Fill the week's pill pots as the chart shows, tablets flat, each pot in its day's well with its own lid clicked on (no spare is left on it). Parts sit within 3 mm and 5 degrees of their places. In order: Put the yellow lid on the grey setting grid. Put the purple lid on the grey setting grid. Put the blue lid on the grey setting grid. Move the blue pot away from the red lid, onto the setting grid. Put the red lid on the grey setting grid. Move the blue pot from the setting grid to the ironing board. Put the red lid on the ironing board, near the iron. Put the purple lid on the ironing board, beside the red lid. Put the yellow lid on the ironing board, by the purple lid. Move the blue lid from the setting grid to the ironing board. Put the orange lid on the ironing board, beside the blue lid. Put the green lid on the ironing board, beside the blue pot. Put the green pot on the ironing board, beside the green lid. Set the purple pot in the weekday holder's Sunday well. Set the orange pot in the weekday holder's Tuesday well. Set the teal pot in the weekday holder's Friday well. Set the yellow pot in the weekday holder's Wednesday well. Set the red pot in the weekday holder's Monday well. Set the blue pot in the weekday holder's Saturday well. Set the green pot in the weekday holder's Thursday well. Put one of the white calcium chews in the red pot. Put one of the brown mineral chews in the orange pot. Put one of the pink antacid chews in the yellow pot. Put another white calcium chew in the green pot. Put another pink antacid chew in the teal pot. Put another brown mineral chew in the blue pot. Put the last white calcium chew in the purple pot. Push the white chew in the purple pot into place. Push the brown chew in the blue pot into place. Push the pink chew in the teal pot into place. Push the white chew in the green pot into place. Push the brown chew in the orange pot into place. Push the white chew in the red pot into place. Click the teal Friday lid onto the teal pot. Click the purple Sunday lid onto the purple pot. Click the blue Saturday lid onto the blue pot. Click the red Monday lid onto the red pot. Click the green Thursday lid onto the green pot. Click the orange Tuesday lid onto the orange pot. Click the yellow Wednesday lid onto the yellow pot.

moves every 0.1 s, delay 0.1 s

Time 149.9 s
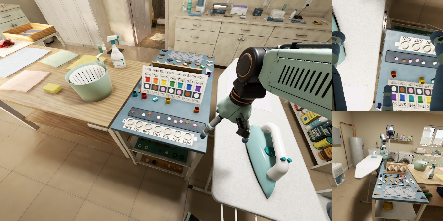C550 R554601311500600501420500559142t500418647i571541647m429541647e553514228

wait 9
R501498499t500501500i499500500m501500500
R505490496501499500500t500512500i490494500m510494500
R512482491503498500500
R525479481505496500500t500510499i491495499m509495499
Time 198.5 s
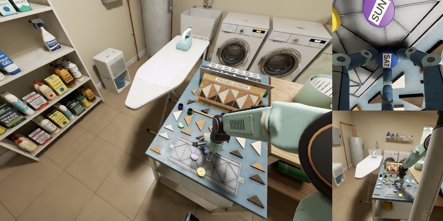C550 R557661313500600500534500594037t500472646i522513645m477513645e556532258

Rt500493501i508505502m493504501
Rt500496501
hold
hold
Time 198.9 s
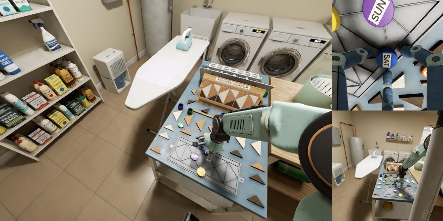C550 R557661313500600500534500594053t500465646i530517647m470517646e556532258

R500492500
R501485501i499500500
R505483506500501501500t500507498i491495497m508495498
R512484513500503501500t500503500i498498500m503499500
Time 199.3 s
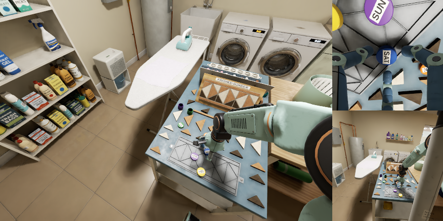C550 R557657314500600501534500594053t500465647i529517647m470517646e556530255

R524487524501505502500t500509498i489493497m511494497
R535491535502508503500t500499501i503501501m498501501
R540495540502509504500m497502501
R541498541503509504500
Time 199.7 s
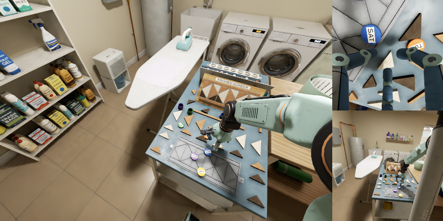C550 R569651326496600502543500590040t500471646i524513645m476514645e562535260

R543500541503509503500
R543502541503509503500
R542503541504509503500
R541505541504509502500
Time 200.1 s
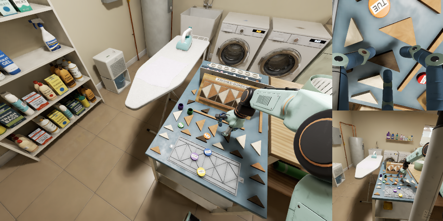C550 R588651344491599507555500584047t500468647i528516646m473516646e572550269

R541507540504509502500
R539508539504508502500
R532509531503506502500
R522510523503505501500
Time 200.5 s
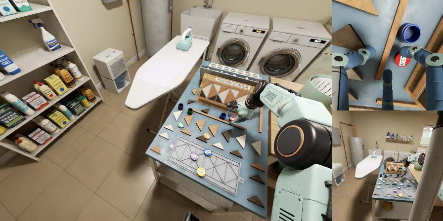C550 R605654361488598512565498576047t500468647i528516646m472516646e580573277

R511506512
hold
hold
hold
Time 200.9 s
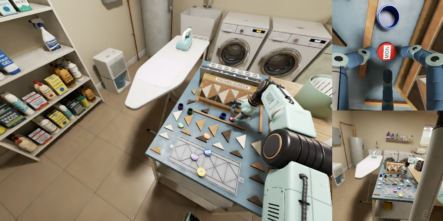C550 R609656366488598515567497574047t500468647i528516646m472516646e582580279

R499501503499500499500
R497502504497500498500
R496505504497500498500
R497507503498500498500
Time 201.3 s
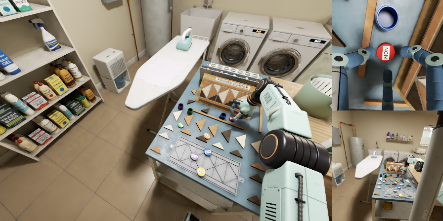C550 R608656367490599512567498574047t500468647i528516646m472516646e580585280

R499508501
R499509501
R500509500
R500507500
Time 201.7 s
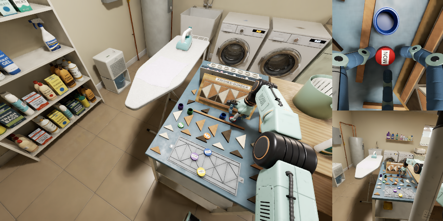C550 R608660367491599511567498574047t500468647i528516646m472516646e580588281

R500505500
R500504500
hold
hold
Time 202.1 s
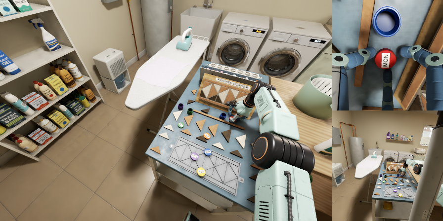C550 R608662367491599511567498574047t500469646i528516646m473516646e580589281

Rt500498500
hold
Rt500505501i495498501m504497501
Rt500502500i497499500m502499500
Rt500512496i485492494m515491494
Rt500523490i472484485m528484485
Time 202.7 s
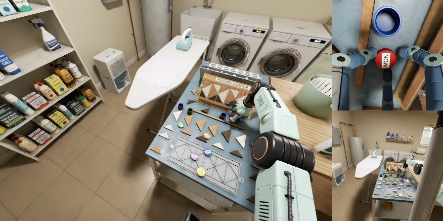C550 R608662367491599511567498574040t500472646i524514646m475514646e580589281

Rt500528486i467481478m533480478
Ri473484482
Ri472484481
R500502501t500513494i486494493m517490490
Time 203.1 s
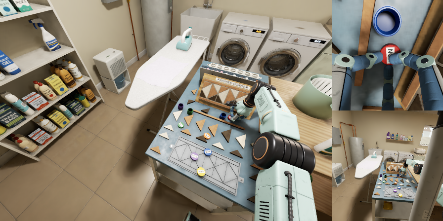C550 R608662367491599511567498574000t500491639i504501636m494503637e580589281

Rt500509497i489496496m512494494
Rt500488507i514510510m487508509
Rt500488505
hold
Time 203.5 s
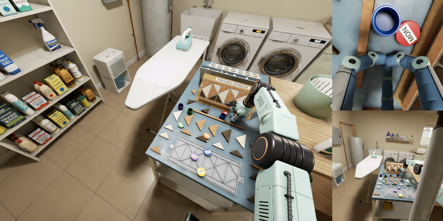C550 R608662367491599511567498574008t500486644i509504642m490506643e580589281

Ri507504503
Rt500489500i511507501m489506501
R500498500t500489500i510506500m490506500
R501493499m491506500
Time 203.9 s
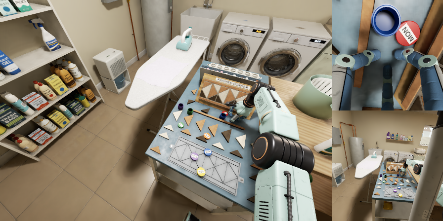C550 R608662367491599511567498574036t500473646i523513647m478512647e580589281

R501487499m496503500
R501483498m499501500
R501484498499500500500
R501491499
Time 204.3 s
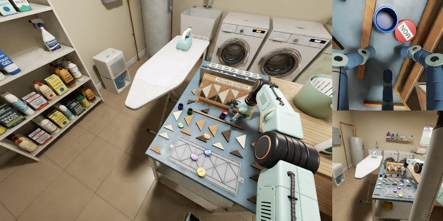C550 R608656367491599511567498574048t500468646i528516646m472516647e580585281

hold
hold
hold
R495490500500499499500m501499500
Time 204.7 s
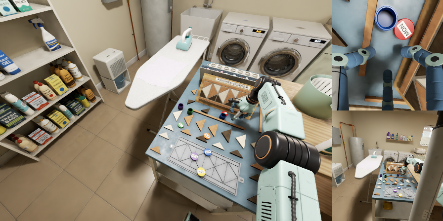C550 R609655367491599510567498574048t500468646i528516646m472516647e580586281

R489481502500498497500
R476480504500495494500
R465486505500492492500
R466495504500492493500
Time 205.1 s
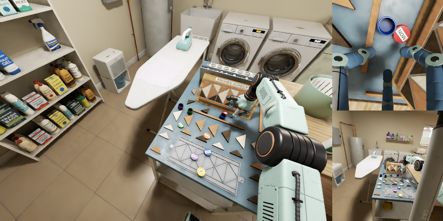C550 R601648368497599510563494578047t500468646i528516646m473516647e573573280

R475503503500495495500
R488504502500498497500
R497501501500499499500
hold
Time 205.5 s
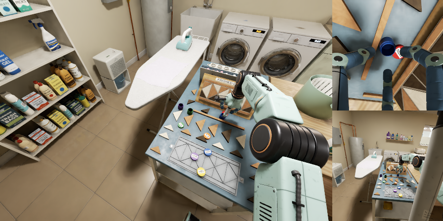C550 R593648369503599510557490582047t500468646i528516646m473516647e569569280

hold
R500510502
R501519504
R501521503
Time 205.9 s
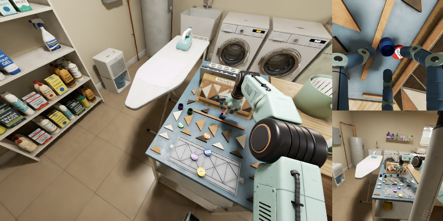C550 R593651370503599510557490582047t500468646i528516646m473516647e569573282

R500518501t500505500i495497500m504498500
R500514500t500510500i491495500
R500509500t500505500i495497500m504498500
R500504500t500505500i496497500m504497500
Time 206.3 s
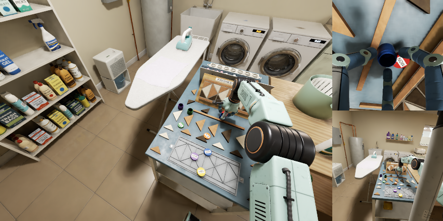C550 R593658370503599510557490582036t500475646i522513647m476514647e569576283

R500501500i497498500m504497500
Rt500501500i499499500m501499500
Rt500510495i486492493m514492493
Rt500520490i475486485m525486485
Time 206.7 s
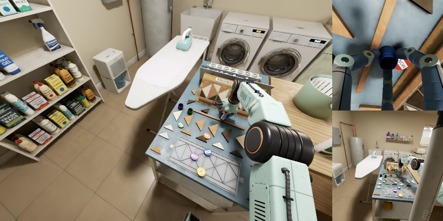C550 R593659370503599510557490582031t500477646i520511646m479512647e569576282

Rt500522489i473485483m527484483
R500499500i473485483m527485483
R499491499t500521489i473484483m528485483
R496483497i474484483
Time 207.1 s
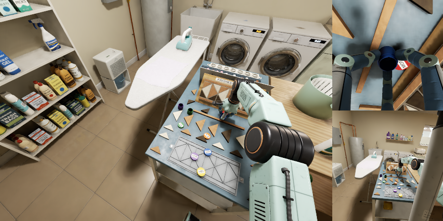C550 R593658370503599510557490582028t500478646i519511646m479512646e569575282

R485481488499498500500
R473484479498496500500t500515493i480488489m521488489
R461486471498495501500
R454491465497495501500t500518491i477486486m524487486
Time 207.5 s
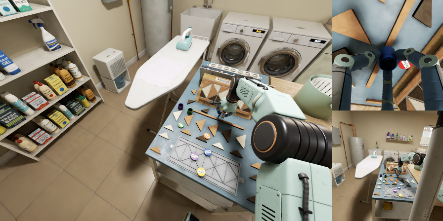C550 R581651362502600509552491585029t500478646i519511646m479512646e564558276

R451495463497494501500t500521489i474485483m527485483
R449497463497493501500t500522489i473484482m529484482
R449499463496494501500
R450501463496494500500
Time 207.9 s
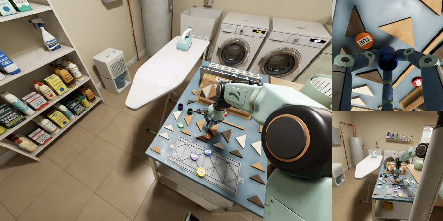C550 R559649345501600505544495589028t500479645i519511646m479512646e555542268

R450503463497494500500
R452505464497494501500
R456508468497494501500
R465510475497496501500t500521489m528485483
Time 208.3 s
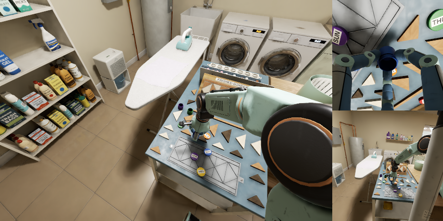C550 R538652329501600502536498593028t500479645i519511646m479512646e547534262

R480512485498498501500
R492513494t500516492i479488488m522488488
R498509499t500506498i492495497m508496497
Rt500499500i501500500m499500500
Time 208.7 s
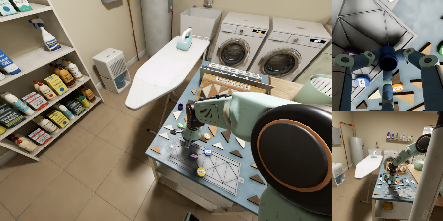C550 R532656325500600500534500594029t500478646i519511646m479512646e545535263

Rt500497500i502501500m498501500
R501500500t500495500i504502500m496502500
Rt500493500i507504500m495504500
Rm496503500
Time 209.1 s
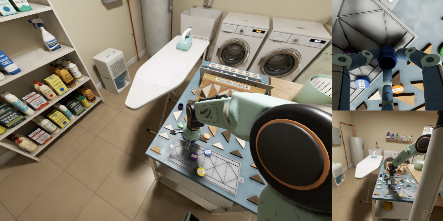C550 R533657325500600500534500594040t500472646i524514646m475514646e545535263

Ri504502500
hold
hold
R500489500t500499501
R501479501500498500500t500493501i506504501m494503501
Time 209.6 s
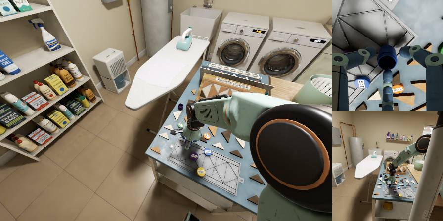C550 R533656325500600500534500594047t500469646i527516646m473516646e545534262

R506479505500494499500t500481500i516510500m484509500
R512483511501488499500t500478500i519511500m481511500
R521488519501479498500
R528491525502471498500
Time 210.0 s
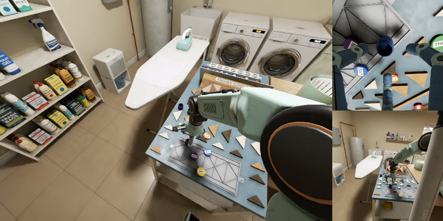C550 R537647329501600501520499598084t500449647i543525647m457525647e547533260

R531494526503469498500
R533496528503467498500
R533498528503467498500
R533499528504467499500
